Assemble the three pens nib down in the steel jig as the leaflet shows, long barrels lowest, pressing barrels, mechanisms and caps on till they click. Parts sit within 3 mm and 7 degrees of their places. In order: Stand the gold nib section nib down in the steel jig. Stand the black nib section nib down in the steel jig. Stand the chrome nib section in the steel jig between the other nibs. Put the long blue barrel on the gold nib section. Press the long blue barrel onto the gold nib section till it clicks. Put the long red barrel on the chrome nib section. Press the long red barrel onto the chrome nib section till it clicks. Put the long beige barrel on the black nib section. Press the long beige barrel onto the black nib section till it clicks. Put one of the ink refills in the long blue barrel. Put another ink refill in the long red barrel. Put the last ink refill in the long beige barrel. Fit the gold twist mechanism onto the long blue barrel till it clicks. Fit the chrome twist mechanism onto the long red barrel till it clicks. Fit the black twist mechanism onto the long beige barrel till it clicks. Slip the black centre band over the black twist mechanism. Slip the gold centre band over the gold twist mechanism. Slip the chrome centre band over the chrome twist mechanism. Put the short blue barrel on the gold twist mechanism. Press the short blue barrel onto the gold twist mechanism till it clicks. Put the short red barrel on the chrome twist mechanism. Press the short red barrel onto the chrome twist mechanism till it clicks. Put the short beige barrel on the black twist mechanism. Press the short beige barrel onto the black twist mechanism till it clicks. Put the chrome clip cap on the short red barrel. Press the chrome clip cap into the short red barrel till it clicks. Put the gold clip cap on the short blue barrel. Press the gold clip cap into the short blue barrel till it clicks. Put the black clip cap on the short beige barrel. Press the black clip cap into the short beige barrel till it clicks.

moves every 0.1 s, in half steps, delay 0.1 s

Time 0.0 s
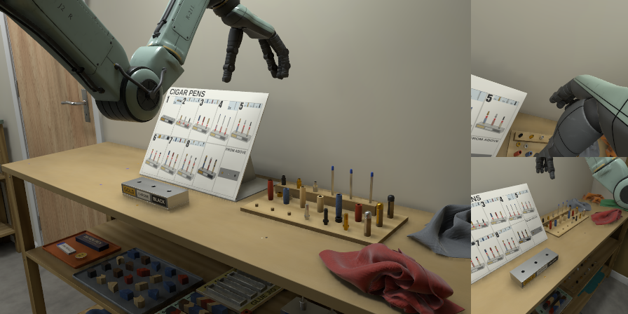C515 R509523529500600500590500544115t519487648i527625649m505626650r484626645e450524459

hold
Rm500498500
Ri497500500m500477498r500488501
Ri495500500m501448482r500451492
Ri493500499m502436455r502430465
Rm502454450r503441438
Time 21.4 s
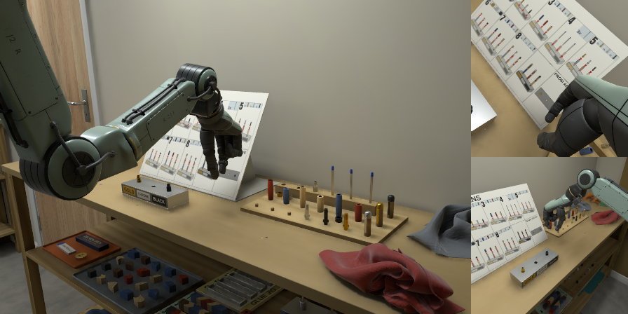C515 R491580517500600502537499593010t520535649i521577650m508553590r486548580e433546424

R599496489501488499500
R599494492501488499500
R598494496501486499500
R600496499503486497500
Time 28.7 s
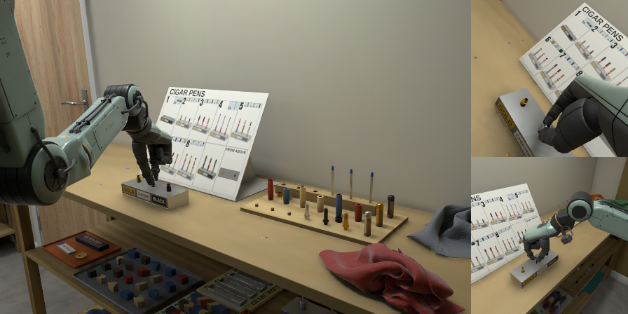C515 R441589536502600506530494595000t520543649i522568650m508554576r486552567e416549419

Rt501509497i501491497
R500500500
hold
Rt501507498i501493498
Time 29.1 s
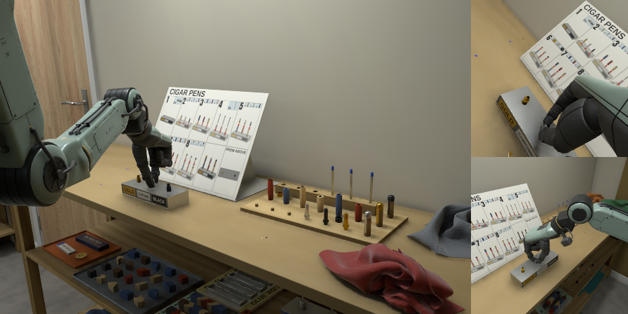C515 R441590536502600506530493595000t520543648i522569650m508554576r486552567e416549419

Rt500502499i500498499
Rt500499500i500501500
hold
Rt500499500i500501500
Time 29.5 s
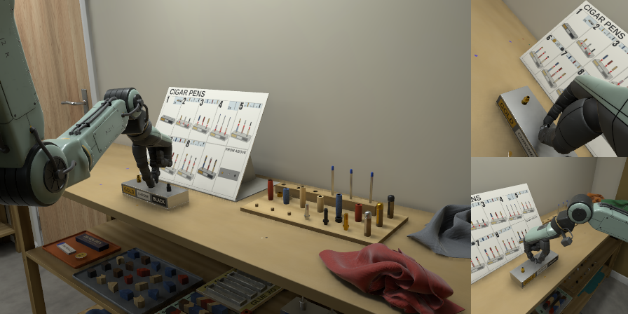C515 R441590536502600506530493595001t520541649i522570650m508554576r486552567e416549419

Ri500501500
Rt500497500i499503500
Rt500494500i499506500m500499503r500499504
Ri499506500m500498505r500499506
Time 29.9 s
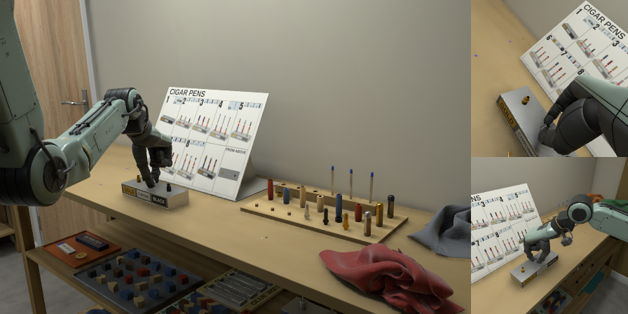C515 R441590536502600506530493595006t520538649i521573650m508554577r486551568e416549419

Rm500499509r500499506
Rr500499506
Ri500501500m500501505r500499506
R500496500m500500503r500498505
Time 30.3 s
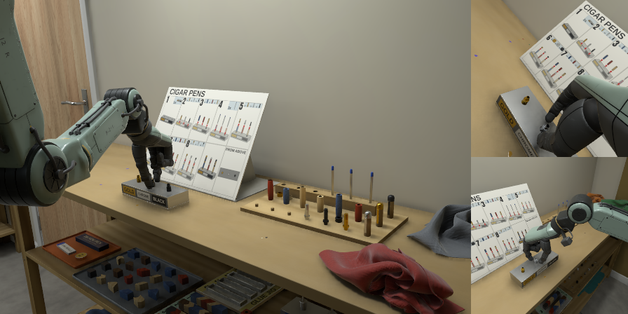C515 R441590536502600506530493595010t520535648i521577650m508552585r487550575e416549419

R500482500m500500503
R504468499500502500500
R520462492m500500502r500500501
R541462482500504500500
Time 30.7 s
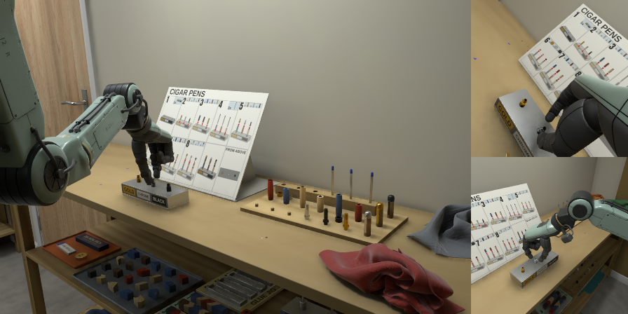C515 R442585535502600506530493595011t520535648i521578650m508552588r487548579e417549420

R568476472500506500500
R589490465497508500500
R596496461497508500500
R596496461500508500500
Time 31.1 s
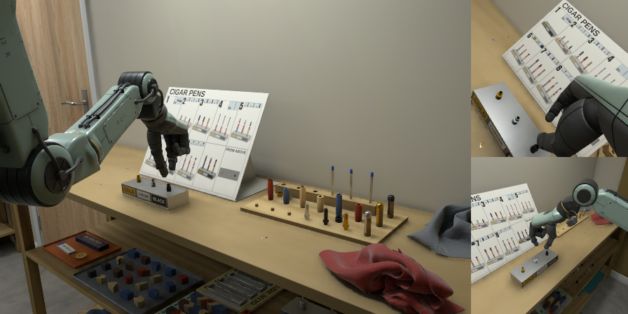C515 R461580527502600506536494593011t520535648i521578650m508552589r487548580e420549419

R596498461500510500500
R596496461499510499500
R596496461499508499500
R596496461499508499500
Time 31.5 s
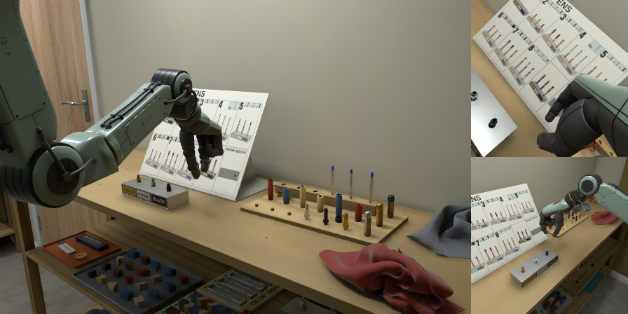C515 R479580520502600506541494591011t520535648i521578650m508552589r487548580e425549419

R596496461497510500500
R596496461499510501500
R596496461500508500500
R598496459499508499500
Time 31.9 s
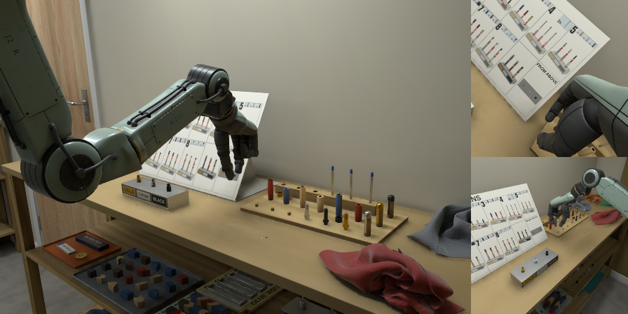C515 R501579511501600505547495588011t520535648i521578650m508552589r487548580e433547421

R598496459499510499500
R596494461499510499500
R596496461499508499500
R596496461499508499500
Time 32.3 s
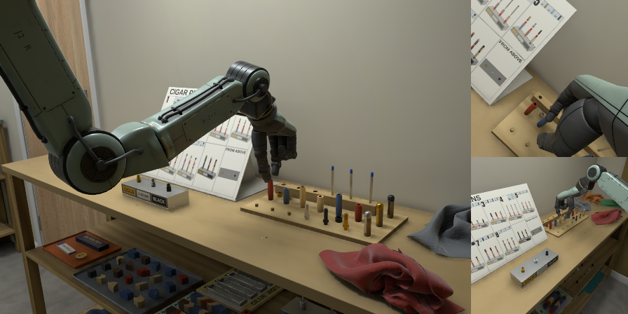C515 R523578502502600504553496585011t520535648i521578650m508552589r487548580e444543423

R596496461499510499500
R596494461500510500500
R591496463500508500500
R579500466499508499500
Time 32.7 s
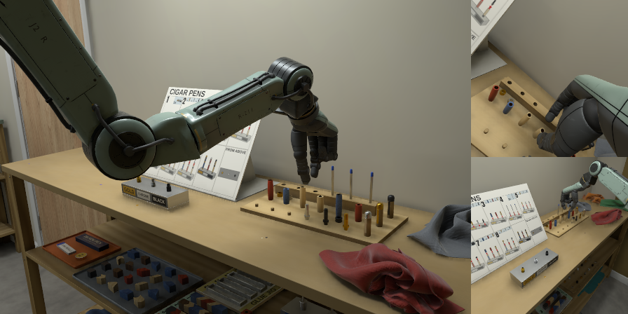C515 R544577493501600504558496581011t520535648i521578650m508552589r487548580e457538424

R555508476
R533512487500504497500
R513510496
hold
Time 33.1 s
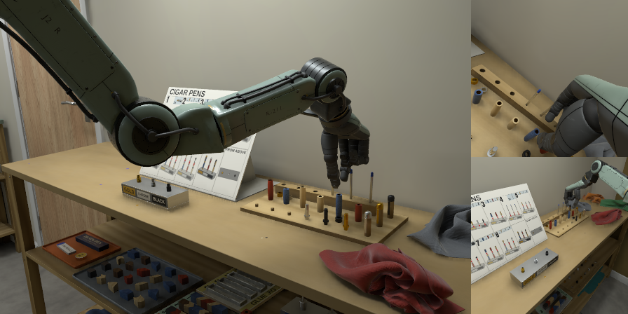C515 R555579488502600503561496579011t520535648i521578650m508552589r487548580e463535424

hold
hold
hold
R497512503
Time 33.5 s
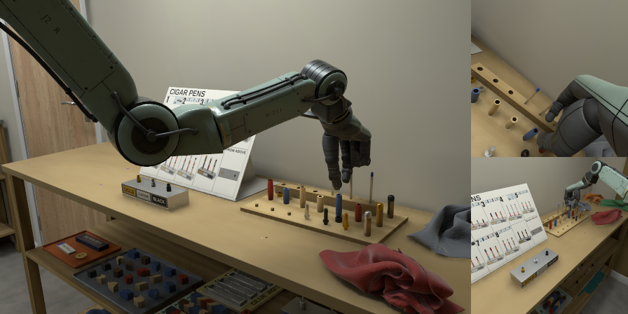C515 R555579488502600503561496579011t520535648i521578650m508552589r487548580e462535424

R493526504500498500500
R493534504
R497534503
R499532501
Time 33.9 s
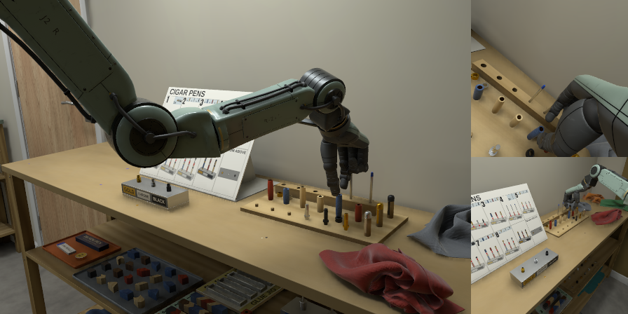C515 R554586489502600503561496579011t520535648i521578650m508552589r487548580e461536424

R500526500
R500516500
hold
hold
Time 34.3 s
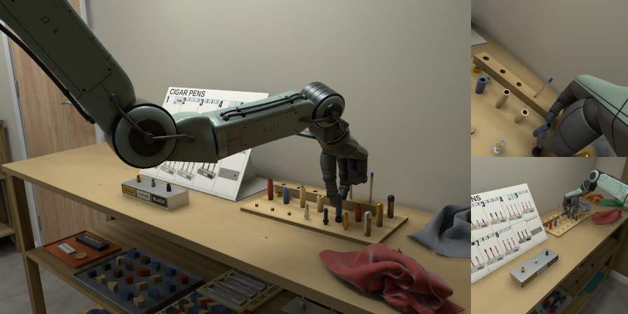C515 R554590489502600503561496579011t520535648i521578650m508552589r487548580e461536424

hold
Rt499503500i500497500
Rt499504500i500496500
Ri500496500
Rt500504500i500496500
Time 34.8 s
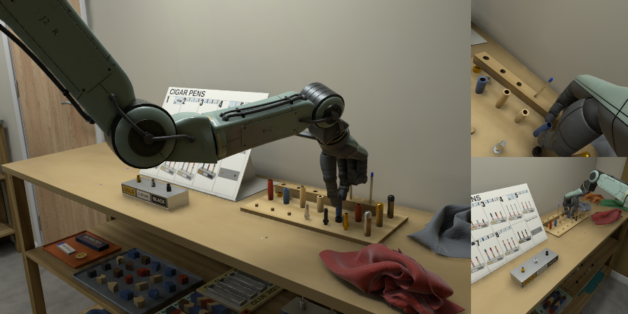C515 R554590489502600503561496579006t519538648i521575650m508552589r487548580e461536424

Rt500504500i500496500
Rt500504500i500495500
Rt500502499i500497499
Rt501507498i501493498m500500498r500500498
